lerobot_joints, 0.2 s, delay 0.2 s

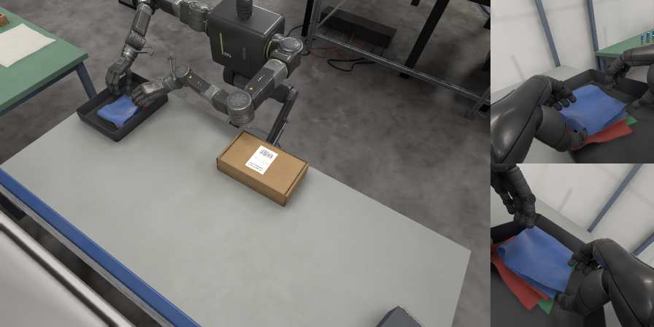R joints 109 102 -118 130 37 -27 56, 433 -369 903, 40 16 -90, 91 4 41, 50, tips 15 14 124, 21 79 125, 4 80 125, -12 80 122, -28 82 109. L joints 87 1 -96 103 14 -62 109, 435 -243 925, 20 -56 -80, -87 28 -41, 50, tips 15 -14 124, 21 -79 125, 4 -79 125, -12 -80 122, -28 -82 109. Torso joints 231. Base. Camera 1081 671 1883, -51 -31 -80, -55 83 3
{"right_j1.pos": 109.4, "right_j2.pos": 101.7, "right_j3.pos": -117.5, "right_j4.pos": 130.0, "right_j5.pos": 36.9, "right_j6.pos": -27.0, "right_j7.pos": 56.3, "right_grip.pos": 52, "right_thumb_x.pos": 14.8, "right_thumb_y.pos": 14.2, "right_thumb_z.pos": 124.1, "right_index_x.pos": 21.0, "right_index_y.pos": 79.3, "right_index_z.pos": 125.3, "right_middle_x.pos": 3.8, "right_middle_y.pos": 79.7, "right_middle_z.pos": 125.3, "right_ring_x.pos": -12.3, "right_ring_y.pos": 79.7, "right_ring_z.pos": 121.8, "right_little_x.pos": -27.9, "right_little_y.pos": 82.2, "right_little_z.pos": 109.1, "left_j1.pos": 87.0, "left_j2.pos": 0.8, "left_j3.pos": -95.8, "left_j4.pos": 103.3, "left_j5.pos": 14.4, "left_j6.pos": -61.8, "left_j7.pos": 109.4, "left_grip.pos": 52, "left_thumb_x.pos": 15.2, "left_thumb_y.pos": -14.3, "left_thumb_z.pos": 124.2, "left_index_x.pos": 21.1, "left_index_y.pos": -79.4, "left_index_z.pos": 125.3, "left_middle_x.pos": 3.8, "left_middle_y.pos": -79.4, "left_middle_z.pos": 125.0, "left_ring_x.pos": -12.2, "left_ring_y.pos": -79.5, "left_ring_z.pos": 121.8, "left_little_x.pos": -27.5, "left_little_y.pos": -82.2, "left_little_z.pos": 109.3, "t1.pos": 231.4, "forward.pos": 0.0, "left.pos": 0.0, "turn_left.pos": 0.0}

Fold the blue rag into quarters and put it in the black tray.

{"right_j1.pos": 108.0, "right_j2.pos": 103.8, "right_j3.pos": -115.3, "right_j4.pos": 131.1, "right_j5.pos": 40.0, "right_j6.pos": -26.9, "right_j7.pos": 52.9, "right_grip.pos": 53, "right_thumb_x.pos": 14.8, "right_thumb_y.pos": 13.6, "right_thumb_z.pos": 124.3, "right_index_x.pos": 20.7, "right_index_y.pos": 79.9, "right_index_z.pos": 125.2, "right_middle_x.pos": 3.9, "right_middle_y.pos": 79.9, "right_middle_z.pos": 125.1, "right_ring_x.pos": -12.2, "right_ring_y.pos": 79.8, "right_ring_z.pos": 121.7, "right_little_x.pos": -27.9, "right_little_y.pos": 81.4, "right_little_z.pos": 109.3, "left_j1.pos": 87.0, "left_j2.pos": 1.5, "left_j3.pos": -95.6, "left_j4.pos": 105.8, "left_j5.pos": 14.4, "left_j6.pos": -63.6, "left_j7.pos": 109.6, "left_grip.pos": 52, "left_thumb_x.pos": 15.2, "left_thumb_y.pos": -13.5, "left_thumb_z.pos": 124.1, "left_index_x.pos": 21.2, "left_index_y.pos": -80.2, "left_index_z.pos": 125.1, "left_middle_x.pos": 3.6, "left_middle_y.pos": -80.0, "left_middle_z.pos": 124.9, "left_ring_x.pos": -12.2, "left_ring_y.pos": -79.7, "left_ring_z.pos": 121.8, "left_little_x.pos": -27.8, "left_little_y.pos": -81.4, "left_little_z.pos": 109.5, "t1.pos": 231.2, "forward.pos": -0.2, "left.pos": 0.0, "turn_left.pos": 0.0}
